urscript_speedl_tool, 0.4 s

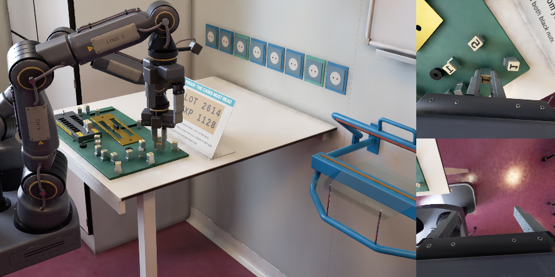R -100 481 1239, 0 100 0, 60 0 -80, 110. L -152 776 1680, 0 100 0, 99 0 -15, 17. Base. Camera 818, 1 41 91, 100 -1 0

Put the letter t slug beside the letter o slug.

speedl(in_tool([0.000, 0.000, 0.000, 0.00, 0.00, 0.00]), a=5) # right
rq_move(0) # right
speedl(in_tool([0.025, -0.056, -0.140, 0.00, -0.02, 0.42]), a=5) # left
rq_move(231) # left
set_base([0.000, 0.000, 0.000])
